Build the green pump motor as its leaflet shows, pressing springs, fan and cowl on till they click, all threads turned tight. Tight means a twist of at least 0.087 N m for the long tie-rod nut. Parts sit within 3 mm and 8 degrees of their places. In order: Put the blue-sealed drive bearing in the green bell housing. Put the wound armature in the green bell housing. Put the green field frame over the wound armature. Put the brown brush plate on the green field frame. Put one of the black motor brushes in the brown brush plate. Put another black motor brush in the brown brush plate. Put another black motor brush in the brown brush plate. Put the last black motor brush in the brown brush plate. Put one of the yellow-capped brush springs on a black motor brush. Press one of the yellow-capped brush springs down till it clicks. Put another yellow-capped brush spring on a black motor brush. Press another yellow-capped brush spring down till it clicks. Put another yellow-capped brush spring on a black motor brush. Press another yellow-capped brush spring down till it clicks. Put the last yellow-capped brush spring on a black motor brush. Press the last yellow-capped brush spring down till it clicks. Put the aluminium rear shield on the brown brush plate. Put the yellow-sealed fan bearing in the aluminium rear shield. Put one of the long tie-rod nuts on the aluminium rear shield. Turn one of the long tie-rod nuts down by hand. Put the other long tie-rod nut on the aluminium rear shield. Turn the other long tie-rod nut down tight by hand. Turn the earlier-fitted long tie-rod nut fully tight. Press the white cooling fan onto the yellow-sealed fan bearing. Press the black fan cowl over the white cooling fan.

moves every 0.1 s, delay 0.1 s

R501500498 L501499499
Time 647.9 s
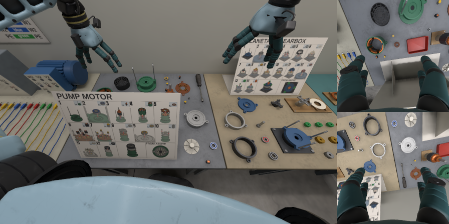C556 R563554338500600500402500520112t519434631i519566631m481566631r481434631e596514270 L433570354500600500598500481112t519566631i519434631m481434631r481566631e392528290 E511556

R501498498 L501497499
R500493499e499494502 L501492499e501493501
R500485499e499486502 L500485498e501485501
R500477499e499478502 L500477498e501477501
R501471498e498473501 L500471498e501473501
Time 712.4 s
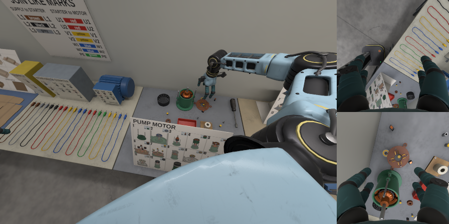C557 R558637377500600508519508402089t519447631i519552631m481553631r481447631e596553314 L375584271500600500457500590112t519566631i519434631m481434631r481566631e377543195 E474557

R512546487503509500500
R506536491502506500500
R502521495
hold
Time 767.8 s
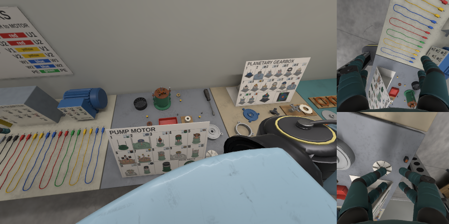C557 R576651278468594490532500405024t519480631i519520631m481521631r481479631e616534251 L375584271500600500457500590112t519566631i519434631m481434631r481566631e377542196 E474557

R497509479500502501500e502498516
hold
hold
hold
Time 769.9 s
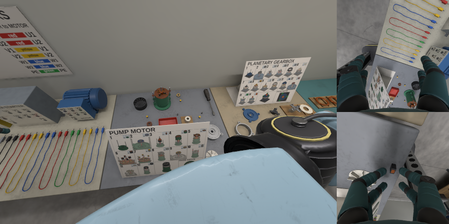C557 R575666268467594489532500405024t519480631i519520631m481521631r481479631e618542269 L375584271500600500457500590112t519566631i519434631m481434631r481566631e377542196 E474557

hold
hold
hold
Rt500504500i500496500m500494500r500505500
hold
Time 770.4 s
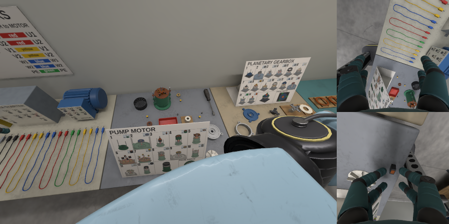C557 R575666269468594489532500405024t519480631i519520631m481521631r481479631e618542270 L375583271500600500457500590112t519566631i519434631m481434631r481566631e377542196 E474557

Rt500504500i500496500m500494500r500505500
Rt500504500i500496500m500494499r500505500
Rt500504500i500496500m500494499r500505500
Rt500504500i500496500m500495500r500505500
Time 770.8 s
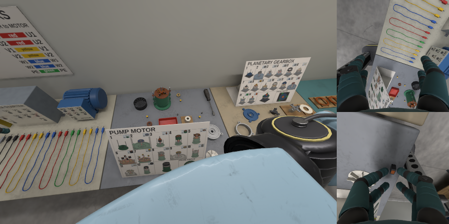C557 R575666269468594489532500405015t519485631i519516631m481514631r481485631e618542269 L375583271500600500457500590112t519566631i519434631m481434631r481566631e377542196 E474557

Rt500504500i500496500m500496500r500505500
Rt500504500i500496500m500496500r500505500
Rt500499500i500501500m500495500r500505500
Ri500501500r500505500
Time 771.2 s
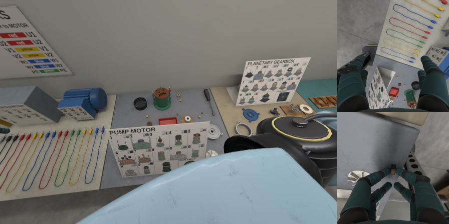C557 R575666269468594489532500405008t519489631i519513631m481509631r481491631e618542269 L375583271500600500457500590112t519566631i519434631m481434631r481566631e377542196 E474557

Rt500504499i500493498m500496498r500505498
Rt500511496i500484493m500488493r500513493
Rt500516493i500476488m500480487r500520487
Rt500516492i500477487m500479487r500521487
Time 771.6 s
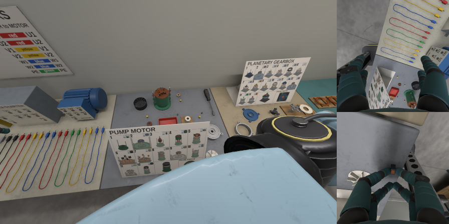C557 R575666269468594489532500405006t519489631i519511631m481506630r481494631e618542269 L375583271500600500457500590112t519566631i519434631m481434631r481566631e377542196 E474557

R500493500i500477488
R500481500t500515493e497479503
R497472508500501500500e494473506
R492471521500503501500e494473507
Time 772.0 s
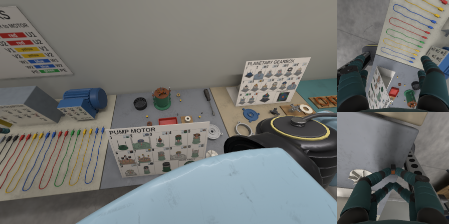C557 R575664269468594489532500405004t519490630i519511631m481505630r481495630e618540269 L375583271500600500457500590112t519566631i519434631m481434631r481566631e377542196 E474557

R485476538500504501500
R478482551500506501500
R472485558500507500500
R469486560500509500500
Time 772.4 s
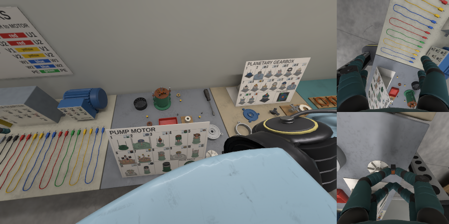C557 R571655280467594490528500404004t519490630i519511631m481505630r481495630e617534271 L375584271500600500457500590112t519566631i519434631m481434631r481566631e378542196 E474557

R466486560500510500500
R464485559501511500500
R463484557501511500500
R462482556501511500500
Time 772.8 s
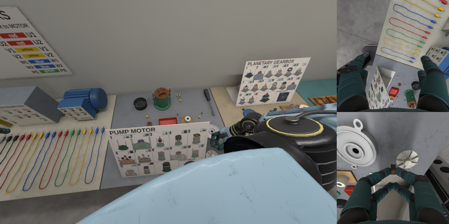C557 R559650300467594493518499402004t519490630i519511631m481505630r481495630e617539276 L375584271500600500457500590112t519566631i519434631m481434631r481566631e377542196 E474557

R461481554501512501500
R459480553501512501500
R459479552501513500500
R458478551501513500500
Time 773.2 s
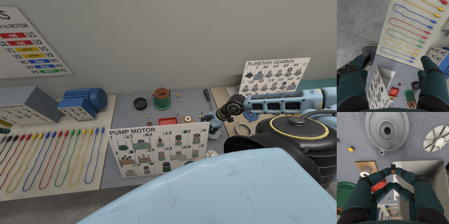C557 R546644320466594498504499400004t519490630i519511631m481505630r481495630e615546286 L375584271500600500457500590112t519566631i519434631m481434631r481566631e377542196 E474557

R457477550501513500500
R456477549501512500500
R455477548501512500500
R454476548501512501500e469514540
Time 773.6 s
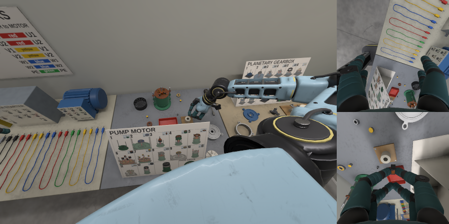C557 R532637337467594503489499401004t519490630i519511631m481505630r481495630e609554298 L375584271500600500457500590112t519566631i519434631m481434631r481566631e378542196 E474557

R454476547501512501500
R454476547501512500500
R453477546501511500500
R452478545501511500500
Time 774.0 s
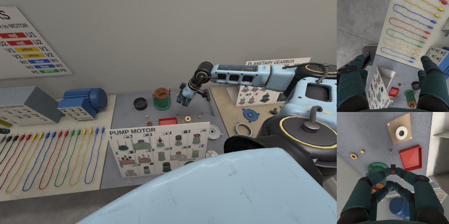C557 R516629354467594508475499403004t519490630i519511631m481505630r481495630e598558312 L375584271500600500457500590112t519566631i519434631m481434631r481566631e378542195 E474557

R451480544501510500500
R450483544501509500500
R449488543501508500500e441501526
R449494541501507501500e436501523
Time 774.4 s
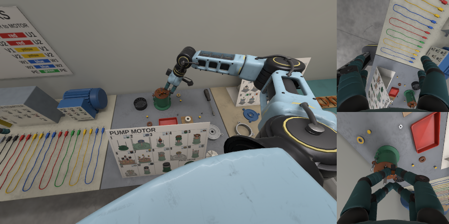C557 R499622370469594511464499407004t519490630i519511631m481505630r481495630e581561324 L375584271500600500457500590112t519566631i519434631m481434631r481566631e378542195 E474557

R456503533
R467513522
R481516512501501500500
R492512504
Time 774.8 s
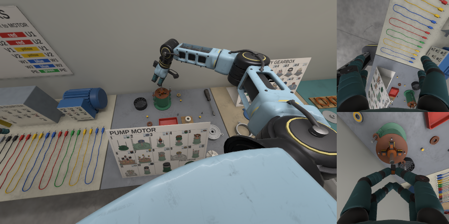C557 R483622382469594513458499409004t519490630i519511631m481505630r481495630e562561330 L376584271500600500457500590112t519566631i519434631m481434631r481566631e378542195 E474557

hold
hold
hold
hold
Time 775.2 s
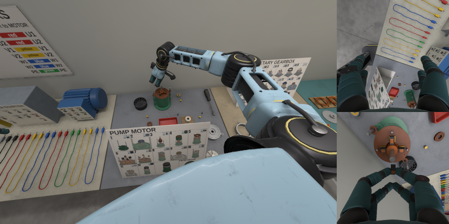C557 R481625384469594514458499409004t519490630i519511631m481505630r481495630e558563330 L376584271500600500457500590112t519566631i519434631m481434631r481566631e378542195 E474557

R501500500
hold
R501504500502500500500
R500511499505500498500
R500518499509500496500
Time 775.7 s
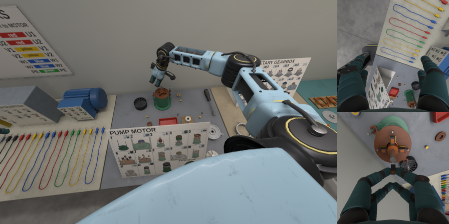C557 R481626384469594515458500409004t519490630i519511631m481505630r481495630e559563330 L376584271500600500457500590112t519566631i519434631m481434631r481566631e378542195 E474557

R499522497513500494500
R499521497514500494500
R499517496512500494500
R499511497509500496500
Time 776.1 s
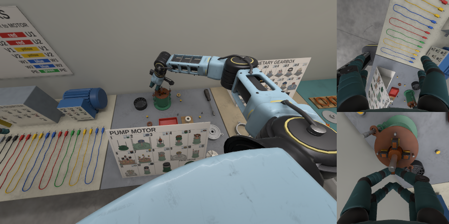C557 R480633384476593528458516410004t519490630i519511631m481505630r481495630e558564330 L376584271500600500457500590112t519566631i519434631m481434631r481566631e378542195 E474557

R500506498
R501503499
R501503499
R501503499
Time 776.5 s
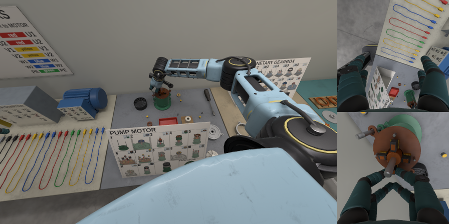C557 R480635384478592533459522412004t519490630i519511631m481505630r481495630e557565330 L376584271500600500457500590112t519566631i519434631m481434631r481566631e378542195 E474557

R501503499
hold
hold
R501500498
hold
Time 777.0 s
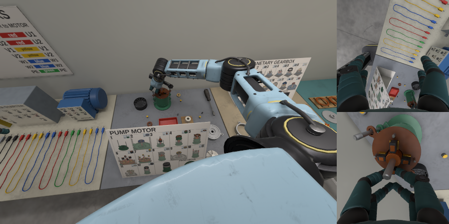C557 R480636384478592533459522412004t518490630i519511631m481505630r481495630e557566330 L376584271500600500457500590112t519566631i519434631m481434631r481566631e378542195 E474557

R501501498499500501500
R501501499497500502500
R502501500494500503500
R502501502490500505500
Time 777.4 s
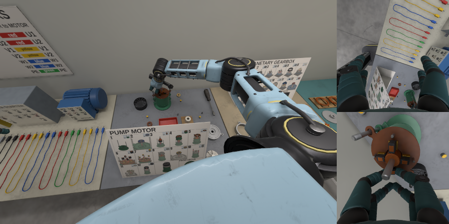C557 R480636383478592532459521411004t518490630i519511631m481505630r481495630e557566330 L376584271500600500457500590112t519566631i519434631m481434631r481566631e378542195 E474557

R503502503488500506500
R503502504488500506500
R504503503490500505500
R504501501
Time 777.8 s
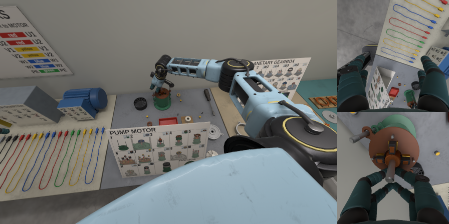C557 R480637384472594520458507410004t518490630i519511631m481505630r481495630e556567329 L376584271500600500457500590112t519566631i519434631m481434631r481566631e378542195 E474557

hold
hold
R503500500500500500500
hold
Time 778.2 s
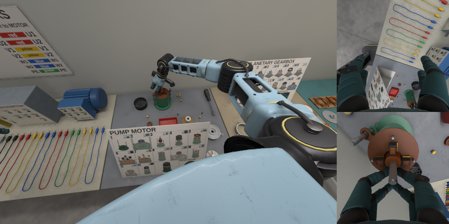C557 R481637384470594516458501409004t518491630i519511631m481505630r481495630e556568329 L376584271500600500457500590112t519566631i519434631m481434631r481566631e378542195 E474557

R502500500
hold
Rt500511495i500482491m500485491r500516491
Rt500504499i500494498m500495498r500505498
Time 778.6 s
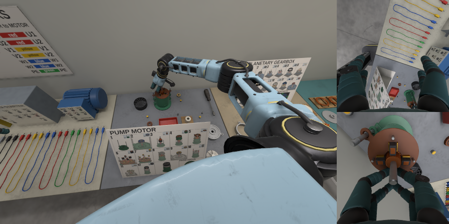C557 R481637384470594515458501409004t518491630i519511631m481505630r481495630e556568329 L376584271500600500457500590112t519566631i519434631m481434631r481566631e378542195 E474557

Rt500499500i500501500m500501500r500499500
Rt500497500i500503500m500503500r500497500
Rt500495500i500504500m500505500r500495500
Rt500493500i500506500m500508500r500492500
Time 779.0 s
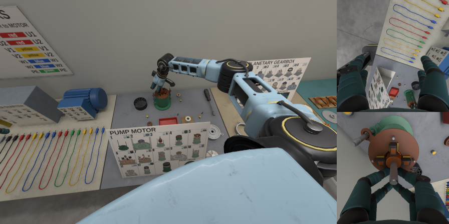C557 R481637384470594515458501409008t518489631i519513631m481507630r481493630e556568329 L376584271500600500457500590112t519566631i519434631m481434631r481566631e378542195 E474557

Rt500496500i500506500r500492500
Rm500506500
R501498499i500500501m500503501r500497501
R501493499i500498501m500502501r500498501
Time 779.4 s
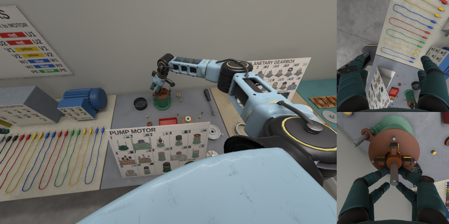C557 R481638384470594515458501409020t518483631i519519631m481515630r481485630e556568329 L376584271500600500457500590112t519566631i519434631m481434631r481566631e378542195 E474557

R501486499i500498500
R501475499
R501467499t500500501
R501464499
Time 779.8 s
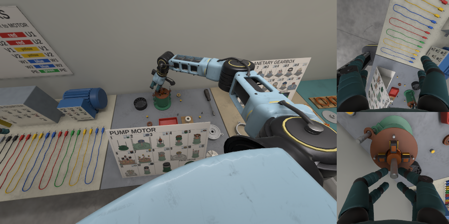C557 R481634384470594516458502409018t518483631i519517631m481517631r481483631e557566329 L376584271500600500457500590112t519566631i519434631m481434631r481566631e378542195 E474557

R501466499
R501477499
R501488499
hold
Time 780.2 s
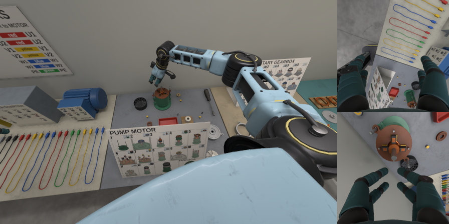C557 R481623384470594516458502409018t518483631i519517631m481517631r481483631e559562330 L376584271500600500457500590112t519566631i519434631m481434631r481566631e378542195 E474557

hold
hold
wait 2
R502499498
hold
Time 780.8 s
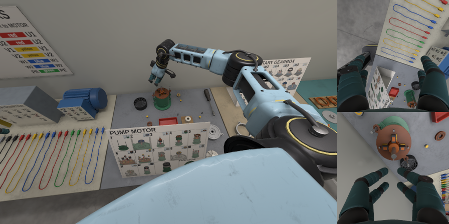C557 R481622384470594515458501409018t518483631i519517631m481517631r481483631e559562330 L376584271500600500457500590112t519566631i519434631m481434631r481566631e378542195 E474557

hold
R501499499
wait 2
R508489496499498499500t500496500i500503500m500504500r500496500
R518479495499494497500
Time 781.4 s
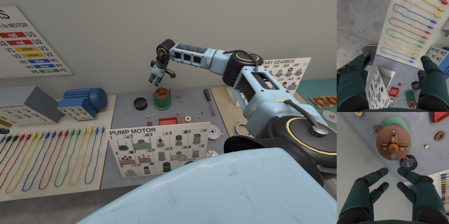C557 R481622384470594515458501409018t518483631i519517631m481517631r481483631e559562330 L376584271500600500457500590112t519566631i519434631m481434631r481566631e378542195 E474557

R534473497498486493500i500503500
R548477501496478488500
R555487505496470484500
R556498507496466481500
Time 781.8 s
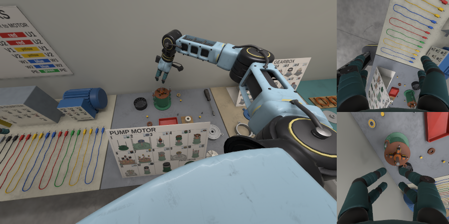C557 R493614384477597508474502403025t518479632i519520631m481521631r481479631e564558330 L376584271500600500457500590112t519566631i519434631m481434631r481566631e378542195 E474557

R552507508498464479500
R548514508500463479500
R544520507503463479500
R541525505505463479500
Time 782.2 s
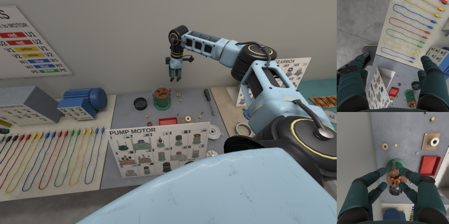C557 R510617386498600501517501401025t518479632i519521631m481521631r481479631e565556330 L376584271500600500457500590112t519566631i519434631m481434631r481566631e378542195 E474557

R537530503508464480500
R532536502510464481500
R525543500512464483500e511508497
R517549499513464484500
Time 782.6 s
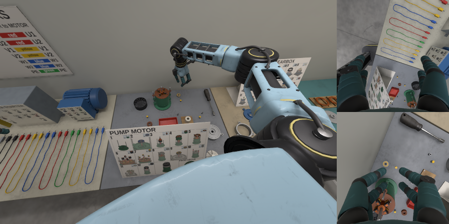C557 R523628388518597514557501418025t518479632i519521631m481521631r481479631e567558329 L376584271500600500457500590112t519566631i519434631m481434631r481566631e378542195 E474557

R509555497514465486500
R501557495514468489500
R496551494511475493500
R495540494508482496500
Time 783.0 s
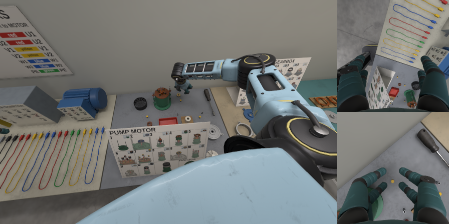C557 R526646388524590538585500447025t518479632i519521631m481521631r481479631e570562328 L376583271500600500457500590112t519566631i519434631m481434631r481566631e378542195 E474557

R497524496505490498500
hold
hold
R500500499
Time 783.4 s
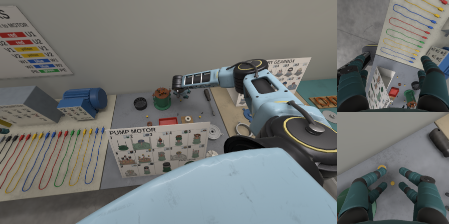C557 R525654387521587545591500458025t518479632i519521631m481521631r481479631e569567327 L376583271500600500457500590112t519566631i519434631m481434631r481566631e378542195 E474557

hold
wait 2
R501512499
R502524499
R502531499
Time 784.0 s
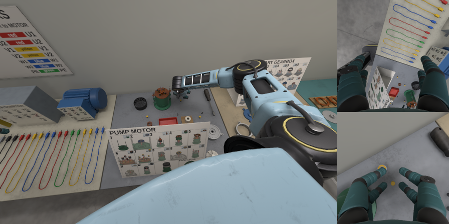C557 R524656387521587545591500458025t518479632i519521631m481521631r481479631e568567327 L376583271500600500457500590112t519566631i519434631m481434631r481566631e378542195 E474557

R501528499
R500518499
hold
R501502499
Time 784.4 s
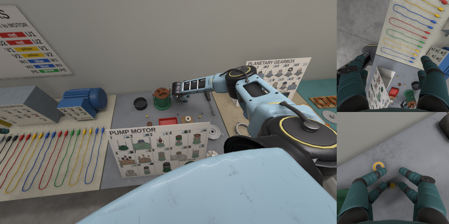C557 R525665387521587545591500458025t518479632i519521631m481521631r481479631e564572326 L376583271500600500457500590112t519566631i519434631m481434631r481566631e378542195 E474557

hold
hold
hold
Rt500506500i500495500m500495500r500506500
hold
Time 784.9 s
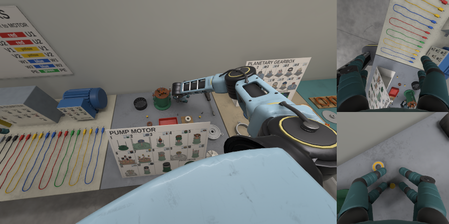C557 R525665387521587545591500458025t518479632i519520631m481521631r481479631e564573326 L376583271500600500457500590112t519566631i519434631m481434631r481566631e378542195 E474557

Rt500506500i500495500m500495500
Rt500506500i500495500m500495500r500506500
Rt500506500i500495500m500495500r500506500
Rt500506500i500495500m500495500r500506500
